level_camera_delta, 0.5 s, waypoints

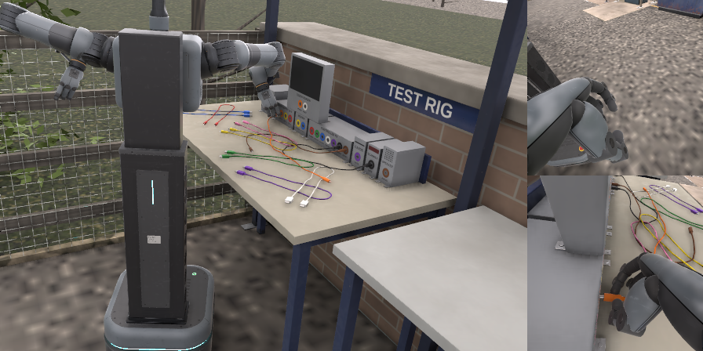R 111 694 2235, 37 90 24, 18 18 -97, 0, tips 15 35 107, 25 54 110, 6 45 63, -14 43 56. L -784 579 1916, -47 88 3, -23 -15 96, 19, tips 17 -22 108, 26 -70 109, 6 -44 75, -13 -40 67. Base. Camera 1568, 3 41 91, 100 -7 0

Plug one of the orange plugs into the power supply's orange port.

R504497503500500499501t505511495i499487491m500500501r500500500 L501500501500500500501t500500500i500500500m500500500r500500500 B500500500
